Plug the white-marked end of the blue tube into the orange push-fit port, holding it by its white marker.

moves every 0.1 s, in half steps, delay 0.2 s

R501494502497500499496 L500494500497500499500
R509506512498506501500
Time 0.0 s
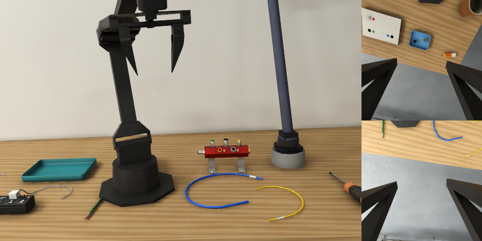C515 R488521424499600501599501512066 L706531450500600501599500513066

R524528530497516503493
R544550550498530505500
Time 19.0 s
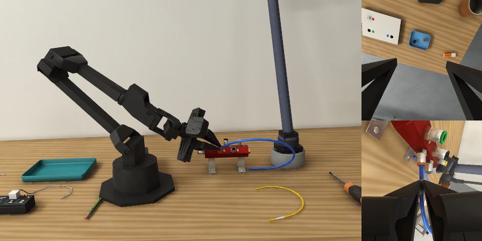C515 R527585490582551527534419548005 L706531450500600501599500512066

R496506501503498501500
R496508501
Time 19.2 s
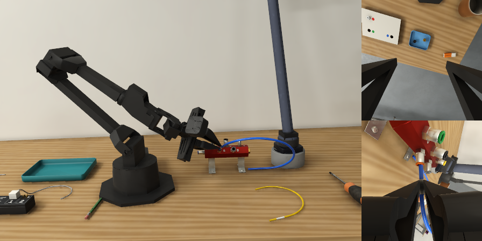C515 R527584490582550527534419548005 L706531450500600501599500513066

R501506502
R505500502
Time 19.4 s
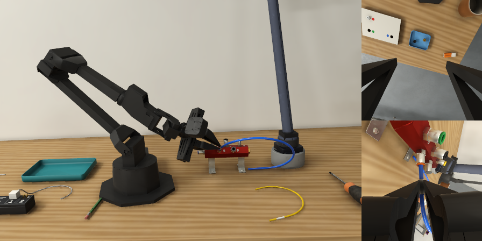C515 R526585490582551528534419548005 L706531450500600501599500512066

R510492503497498499500
R510486505497498497500
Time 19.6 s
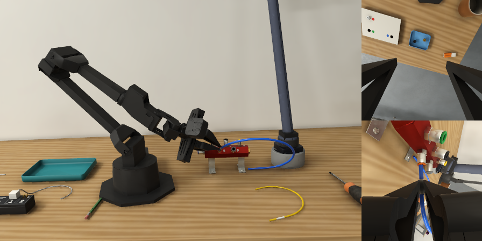C515 R527585489582550528534419547005 L706531450500600501599500512066

R508484505496496495500
R503488508
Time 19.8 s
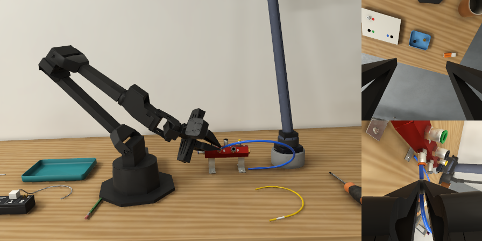C515 R527585490582551527534419548005 L706531450500600501599500512066

R498496507499498498500
R499498509499498498500
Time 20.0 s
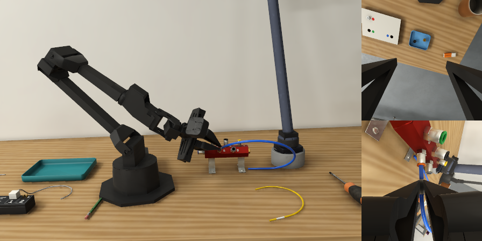C515 R527585490582551527534419548005 L706531450500600501599500512066

R501500508502496499500
hold
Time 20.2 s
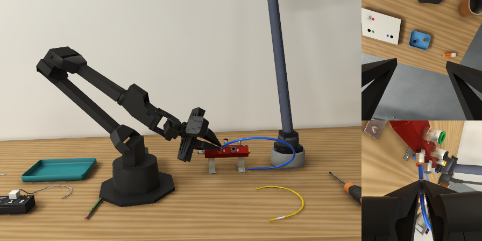C515 R527585490582551527534419549005 L706531450500600501599500512066

R501498508
hold
